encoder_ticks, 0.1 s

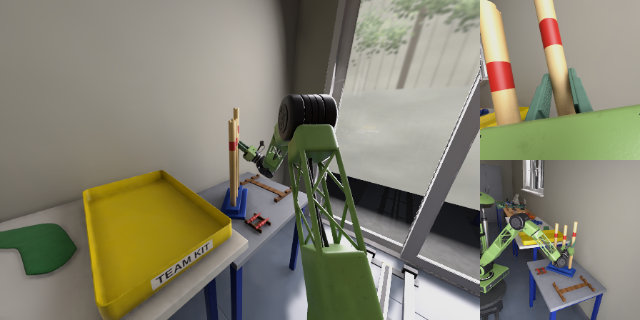R joints -2 34 101 128 102 44, 903 217 344, 24 78 57, 96 -29 0, 29. Torso joints 190. Base. Head 0 19. Camera 33 194 533, 94 -1 -33, -1 -100 0
2025,2435,3192,3499,3210,2543,29,190,0,0,2048,2044,2267

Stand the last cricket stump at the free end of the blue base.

2025,2437,3193,3498,3211,2541,0,190,0,0,2048,2043,2267
